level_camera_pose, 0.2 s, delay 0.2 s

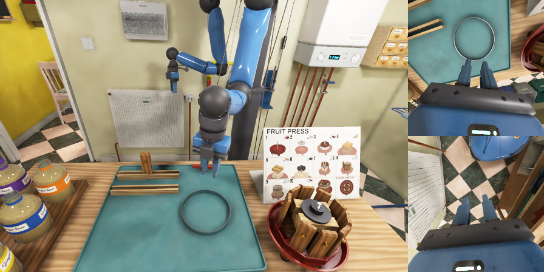R -180 418 1226, 0 100 0, 41 0 -91, 30. L 36 393 433, 1 100 1, 93 -1 -37, 24. Base. Camera 617, 2 53 85, 100 -5 0
R455604557500600500541500409030 L509598358501600501593499463024 B500500500

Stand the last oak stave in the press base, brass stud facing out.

L490600370500600501596500528024
